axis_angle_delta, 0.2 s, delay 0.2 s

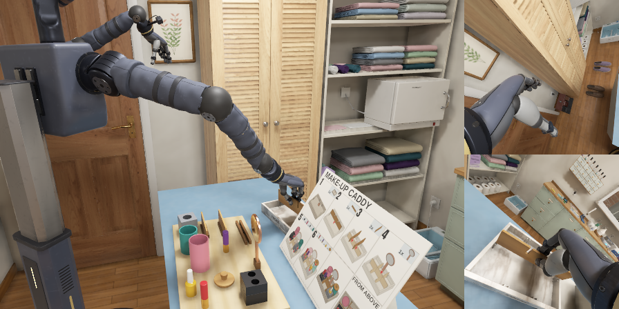R 440 -666 81, 10 -13 -99, 77 -62 16, 0, tips 15 38 123, 24 51 125, 6 52 124, -10 43 56, -22 41 51. L 590 41 577, 0 0 -100, -100 0 0, 96, tips 15 12 123, 21 -106 124, 4 -106 125, -13 -107 122, -28 -104 102. Base. Camera -603 -1008 632, 82 47 -32, 49 -87 -3

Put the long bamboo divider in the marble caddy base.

right position: 0.2 0.1 -1.0; rotation: 0.99 -0.13 0.05 0.5; thumb: 0.7 4.3 -2.8; index: -0.6 -2.4 -1.4; middle: -0.2 -2.1 -1.4; ring: 0.0 0.0 0.0; little: 0.0 0.0 0.0
left position: 0.0 0.0 0.0
base: 0.0 0.0 0.0
